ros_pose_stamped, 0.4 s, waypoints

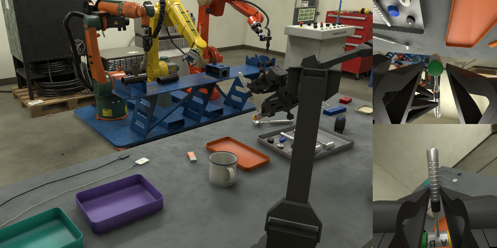R 495 2 226, 28 95 -10, 76 -28 -59, 15. L 403 19 165, 74 -24 -63, 25 97 -7, 37. Camera -165 997 582, 64 -66 -39, -72 -70 1
right_pose: {position: {x: 0.4953, y: 0.0017, z: 0.2258}, orientation: {x: -0.702, y: -0.237, z: -0.387, w: 0.549}}
right_gripper: {position: 0.0153}
left_pose: {position: {x: 0.4034, y: 0.0187, z: 0.1646}, orientation: {x: 0.100, y: 0.898, z: -0.086, w: 0.420}}
left_gripper: {position: 0.0366}

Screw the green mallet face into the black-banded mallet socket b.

right_gripper: {position: 0.0053}
left_pose: {position: {x: 0.4044, y: 0.0191, z: 0.1626}, orientation: {x: -0.294, y: 0.851, z: -0.266, w: 0.344}}
